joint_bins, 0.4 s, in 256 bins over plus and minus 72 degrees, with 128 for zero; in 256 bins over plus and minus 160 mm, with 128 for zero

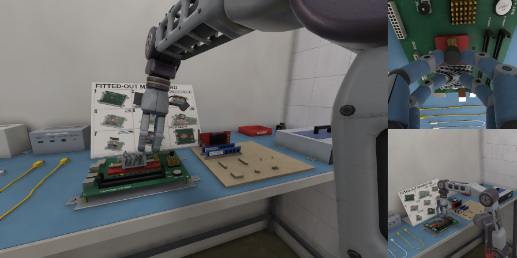R joints -13 3 87 11 86 -166, 721 148 81, 1 20 -98, -100 4 0, 19, tips 19 -17 147, 18 18 147, -18 17 146, -18 -17 147. Torso joints 39. Base. Head -19 12. Camera 305 160 214, 92 -32 -22, -32 -95 0

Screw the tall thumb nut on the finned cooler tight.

125 124 133 121 117 189 36 128 126 128 128 130 128 128 124 128 128 132 128 128 128 128 128 128 128
